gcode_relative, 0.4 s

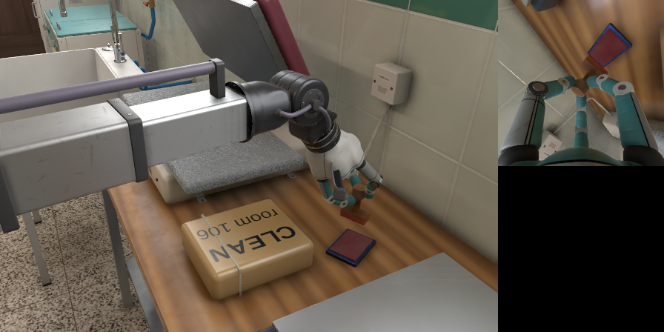R 875 73 137, 57 0 -82, -40 87 -28, 22, tips 0 -19 147, 16 9 146, -17 11 147. Camera 399 -442 573, 39 78 -50, 90 -45 0

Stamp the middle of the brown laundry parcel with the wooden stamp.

G91 G1 X-13.3 Y3.3 Z-0.3 A0.0 B0.0 C0.5 S7.6
